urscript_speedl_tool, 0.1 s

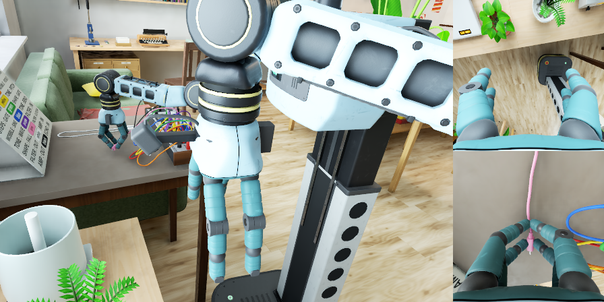R -361 490 959, 0 100 2, 100 0 7, 0, tips 18 -4 132, 19 9 132, -19 14 131, -19 -8 130. L 10 234 274, 0 100 0, -27 0 96, 112, tips 19 66 131, 19 -66 131, -19 -66 131, -19 66 131. Base. Camera 525, 4 46 89, 100 -8 0

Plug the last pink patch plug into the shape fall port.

speedl(in_tool([0.000, 0.000, 0.000, 0.00, 0.00, 0.00]), a=5) # right
rq_move(255) # right
set_thumb([0.000, 0.000, 0.000]) # right
set_index([0.000, 0.000, 0.000]) # right
set_middle([0.000, 0.000, 0.000]) # right
set_ring([0.000, 0.000, 0.000]) # right
speedl(in_tool([-0.001, -0.003, 0.001, 0.00, 0.00, 0.00]), a=5) # left
rq_move(0) # left
set_thumb([0.000, 0.000, 0.000]) # left
set_index([0.000, 0.000, 0.000]) # left
set_middle([0.000, 0.000, 0.000]) # left
set_ring([0.000, 0.000, 0.000]) # left
set_base([0.000, 0.000, 0.00])
